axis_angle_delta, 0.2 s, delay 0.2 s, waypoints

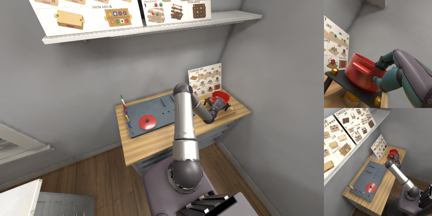R 414 -565 168, 40 -71 -58, 19 -56 81, 7, tips 13 35 123, 24 58 124, 6 56 125, -9 38 59, -21 40 54. Base. Camera 14 121 833, 60 -26 -76, -39 -92 0

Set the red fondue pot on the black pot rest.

position: 0.0 0.0 -0.2; rotation: -0.87 -0.50 -0.02 0.7; gripper: 0.9; thumb: 0.0 -0.3 0.0; index: 0.0 0.3 0.0; middle: 0.0 0.3 0.0; ring: 0.0 0.0 0.0; little: 0.0 0.0 0.0
base: 0.0 0.0 0.0
